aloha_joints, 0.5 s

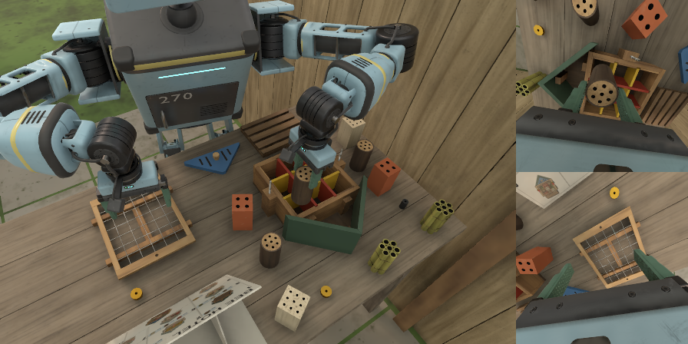R joints 130 45 -95 117 101 -90 72, 437 -182 1000, 0 0 -100, 0 -100 0, 110. L joints 134 47 -100 113 102 -89 -11, 457 212 1006, 0 0 -100, -97 -24 0, 53. Torso joints 413. Base. Camera 916 -66 1651, -60 20 -77, 29 96 2
[2.336, 0.826, -1.740, 1.977, 1.785, -1.546, -0.200, 0.48, 2.266, 0.779, -1.659, 2.037, 1.762, -1.568, 1.250, 1.00, 0.413, 0.000, 0.000, 0.000]

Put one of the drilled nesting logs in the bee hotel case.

[2.253, 0.830, -1.769, 1.991, 1.696, -1.482, -0.190, 0.39, 2.265, 0.779, -1.659, 2.036, 1.762, -1.568, 1.250, 1.00, 0.413, 0.000, 0.000, 0.000]
